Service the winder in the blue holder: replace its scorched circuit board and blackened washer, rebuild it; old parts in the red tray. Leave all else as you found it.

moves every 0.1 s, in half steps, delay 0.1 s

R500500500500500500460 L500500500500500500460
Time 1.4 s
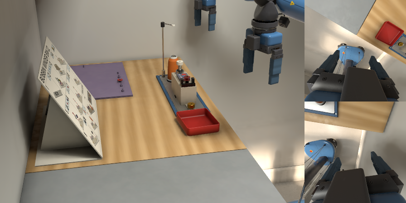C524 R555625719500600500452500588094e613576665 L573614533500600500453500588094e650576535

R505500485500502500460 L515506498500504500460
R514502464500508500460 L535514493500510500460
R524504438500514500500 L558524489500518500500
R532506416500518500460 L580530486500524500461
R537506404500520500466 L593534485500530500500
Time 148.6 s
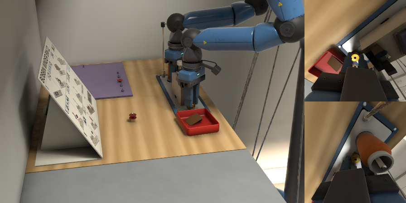C524 R521662654500600500562500578033e598588665 L531662596500600500562500578023e598583557

R500500500500576500500 L500500500500576500500
R500500500500594500500 L500500500500594500500
R500500500500598500500 L500500500500596500500
R500500500500598500500 L500500500500598500500
R500500500500598500500 L500500500500598500500
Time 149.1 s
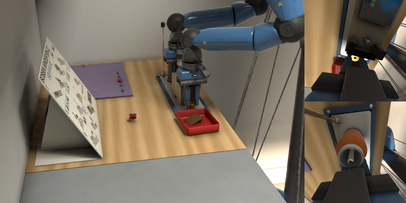C524 R521662654500600500599500515024e599588665 L531662596500600501599500516023e598583558

R500500500500596500500 L500500500500596500500
R500500500500590500510 L500500500500590500510
R500500500500560500509 L500500500500560500500
R500500500500520500500 L500500500500520500500
R500500500500466500500 L500500500500468500500
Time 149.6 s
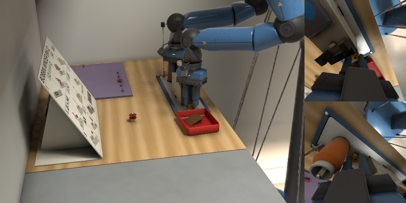C524 R521662654500600500584500446024e599588665 L531662596500600500584500446026e598584558

R500500500500424500500 L500500500500424500500
R500500500500406500500 L500498500500406500500
R500500500500402500500 L500498500500402500500
R500500500500402500500 L502500499500402500500
R500500500500404500500 L502500499500404500500
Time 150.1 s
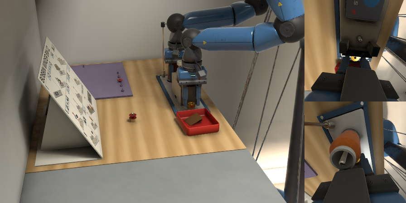C524 R521662654500600500598500517033e599588665 L531662596500600500598500518033e598584558

R500500500500404500500 L500500500500404500500
R500498500500408500467 L498500501500408500467
R500498500500440500500 L500500500500440500500
R500500500500474500500 L500498500500474500500
hold
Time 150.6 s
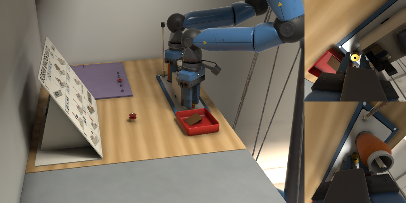C524 R521662654500600500562500579023e599588665 L531662596499600500562500579032e598583557

hold
hold
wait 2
R500500500500540500500 L500500500500540500500
R500500500500582500500 L500500500500582500500
R500500500500596500500 L500500500500596500500
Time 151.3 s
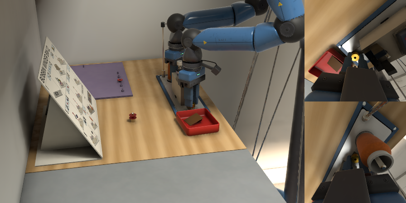C524 R521662654500600500570500572023e599588665 L531662596500600500570500572023e598583557

R500500500500598500500 L500500500500596500500
R500500500500598500500 L500500500500598500500
R500500500500596500500 L500500500500598500500
R500500500500596500500 L500500500500598500500
R500500500500592500510 L500500500500592500510
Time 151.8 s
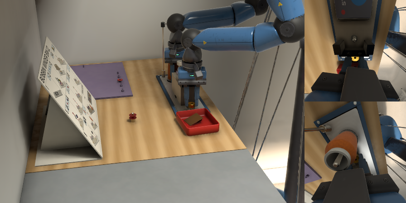C524 R521662654500600500599500488023e598588665 L531662596500600501599500488023e598584558

R500500500500560500500 L500500500500560500500
R500500500500520500500 L500500500500518500500
R500500500500468500500 L500500500500466500500
R500500500500424500500 L500500500500424500500
R500498500500404500500 L500500500500406500500
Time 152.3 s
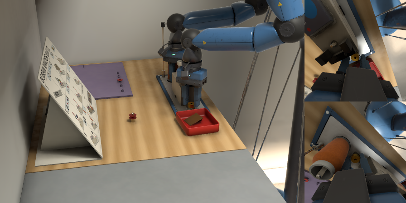C524 R521662654500600500589500455033e598588665 L531662596500600501590500456033e598584558

R500498500500402500500 L500498500500402500500
R500500500500402500500 L502498499500402500500
R502500499500404500500 L502500499500404500500
R500500500500404500500 L500500500500404500500
R500500500500410500467 L500500500500410500467
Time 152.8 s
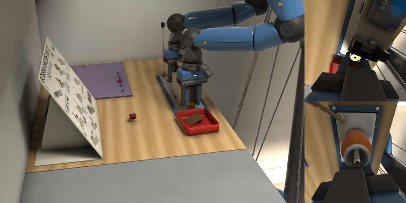C524 R521662654500600500590500544033e599588665 L531662596500600500590500544033e599583558

R500500500500440500500 L500500500500440500500
R500500500500480500500 L500500500500480500500
R500500500500532500500 L500498500500532500500
R500498500500576500500 L500498500500576500500
R500498500500594500500 L500498500500594500500
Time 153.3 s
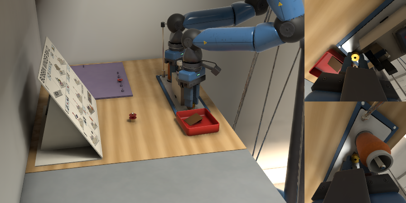C524 R521662654500600500570500571024e599588665 L531662596499600500570500571024e599583557

R500498500500598500500 L500498500500598500500
R500498500500598500500 L500498500500598500500
R500498500500598500500 L500498500500598500500
R500498500500598500500 L500498500500596500500
R500498500500590500510 L500498500500590500510
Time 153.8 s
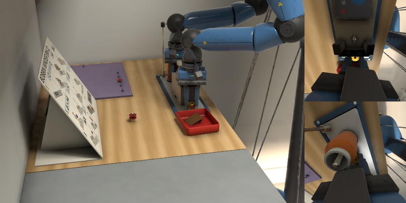C524 R521662654500600500599500488024e599588665 L531662596500600501599500488024e599583558

R500498500500558500500 L500498500500560500500
R500498500500520500500 L500498500500520500500
R500498500500468500500 L500500500500466500500
R500500500500424500500 L502500499500424500500
R502500499500406500500 L502500499500406500500
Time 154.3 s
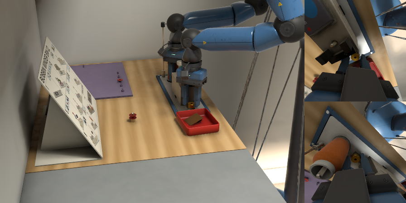C524 R521662654500600500589500455034e598588665 L530662596500600501590500456034e598584558

R502500499500402500500 L500500500500402500500
R500500500500402500500 L500500500500402500500
R500500500500402500500 L500500500500404500500
R500500500500404500500 L500500500499404498500
R500500500499410498466 L500498500499408498466
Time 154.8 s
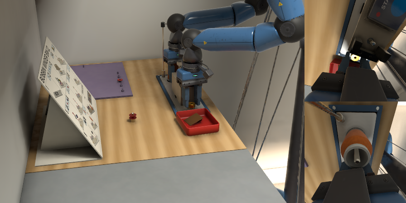C524 R521662654500600500590500544034e599588665 L531662596499600500590500544034e599583558

R501500502499440498500 L500498500500440500500
R500498500500474500500 L500500500500474500500
hold
R500500500500498500500
hold
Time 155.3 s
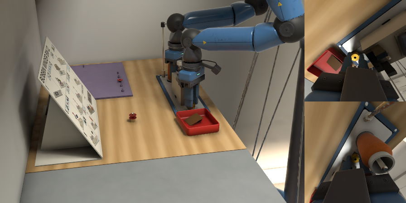C524 R521662654500600500561500580025e598588665 L531662596500600500560500580025e598584558

hold
hold
hold
R500500500500542500500 L500500500501540502500
R500500500500584500500 L500500500501582502500
R500500500500596500500 L500500500500596500500
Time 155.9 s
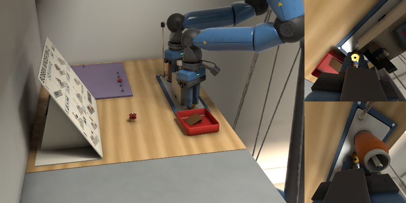C524 R521662654500600500576500565024e598588665 L531662596500600500576500565025e598583558

R500500500500596500500 L500500500500598500500
R500500500500596500500 L500500500500598500500
R500500500500596500500 L500500500500596500500
R500500500500598500500 L500500500500596500500
R500500500500592500510 L500500500500592500510
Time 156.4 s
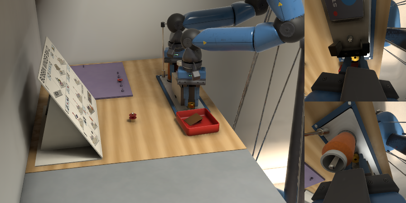C524 R521662654500600500598500479024e599588665 L531662596500600501598500479025e598584558

R500500500500560500509 L500500500500560500509
R500500500500520500500 L500500500500520500500
R500500500500466500500 L500500500500466500500
R500500500500424500500 L500500500500424500500
R500500500500406500500 L500500500500406500500
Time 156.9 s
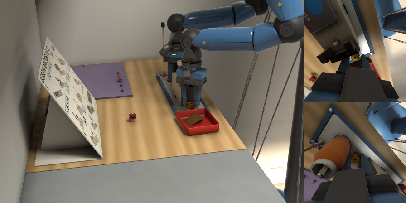C524 R521662654500600500593500463033e599588665 L531662596500600500593500463034e598584558

R500500500500402500500 L500500500500402500500
R500500500500402500500 L502500499500404500500
R500498500500404500500 L502500499500404500500
R500498500500404500500 L500498500500402500500
R500500500500408500467 L498498501500408500466
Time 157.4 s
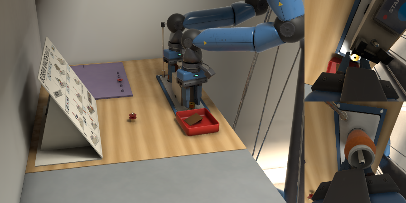C524 R521662654500600500586500552033e599588665 L531662596500600500585500552034e599583558

R500500500500440500500 L500500500500440500500
R500500500500482500500 L500500500500482500500
R500500500500534500500 L500500500500534500500
R500500500500576500500 L500500500500576500500
R500500500500594500500 L500500500500594500500
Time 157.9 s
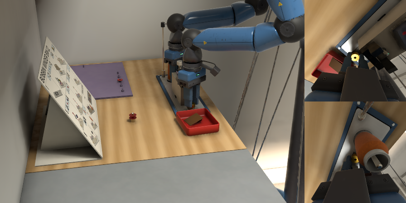C524 R521662654500600500576500565025e599588665 L531662596500600500576500565025e598583558

R500500500500598500500 L500500500500598500500
R500500500500598500500 L500500500500598500500
R500500500500596500500 L500500500500596500500
R500500500500596500500 L500500500500596500500
R500500500500592500510 L500500500500592500510
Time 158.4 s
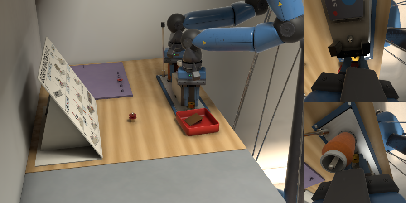C524 R521662654500600500598500479025e599588665 L531662596500600501598500479025e598584558

R500500500500560500508 L500500500500560500508
R500500500500520500500 L500500500500520500500
R500500500500466500500 L500500500500468500500
R500500500500424500500 L500500500500424500500
R500500500500406500500 L500500500500406500500
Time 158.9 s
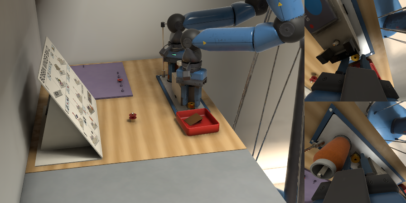C524 R521662654500600500593500463033e599588665 L531662596500600501593500463033e598584558

R500500500500402500500 L500500500500402500500
R500500500500402500500 L502498499500402500500
R500498500500404500500 L502498499500402500500
R500498500500404500500 L500500500500404500500
R502500499500408500467 L498500501500410500467
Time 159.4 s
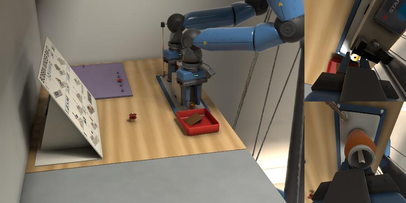C524 R521662654500600500586501552033e599588665 L531662596500600500585500552033e599583558

R502500499500440500500 L500500500500440500500
R500500500500474500500 L500500500500474500500
L500500500500492500500
hold
hold
